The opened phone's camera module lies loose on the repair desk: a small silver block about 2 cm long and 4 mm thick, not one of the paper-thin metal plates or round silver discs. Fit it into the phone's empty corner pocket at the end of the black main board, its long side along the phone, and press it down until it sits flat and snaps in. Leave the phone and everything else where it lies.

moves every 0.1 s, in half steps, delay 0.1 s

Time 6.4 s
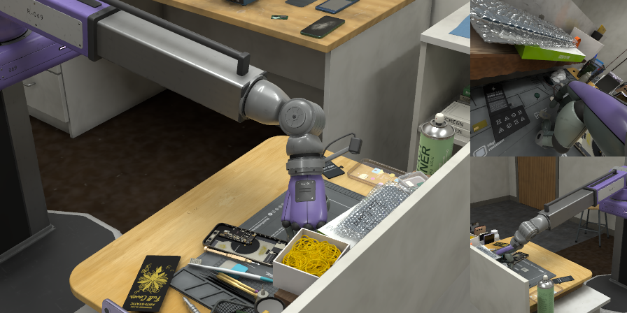C532 R527715515518598496480500402010t517527604i518568605m507536587r491532578l481532571e500663559

R498506500
R498504500
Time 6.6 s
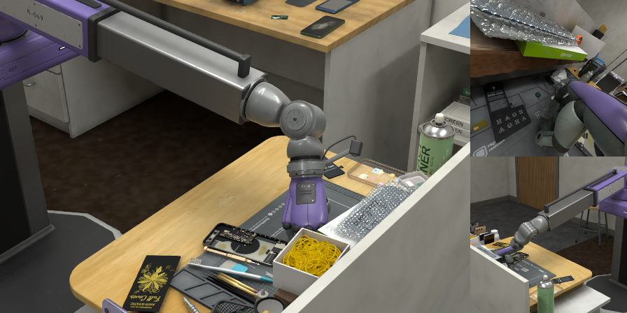C532 R528716515518598496480500402010t517527604i518568605m507536587r491532578l481532571e500664559

R498502502
R498502500
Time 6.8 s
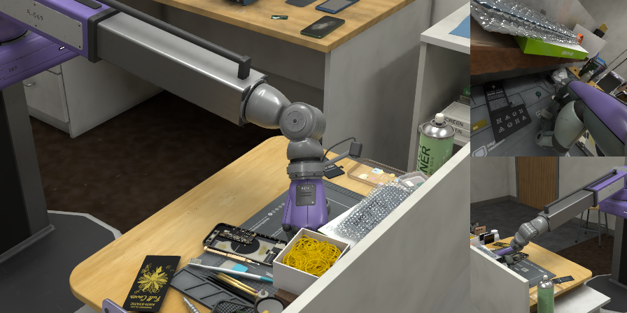C532 R528717515518598496480500402010t517527604i518568605m507536587r491532578l481532571e500664559

R498502500
R498502500
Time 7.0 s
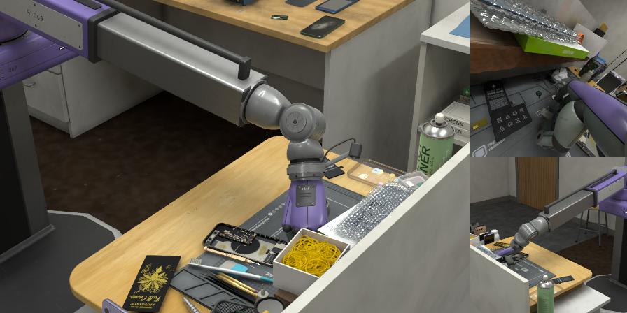C532 R528717515518598496480500402010t517527604i518568605m507536587r491532578l481532571e500665559

R498502502
R498502502
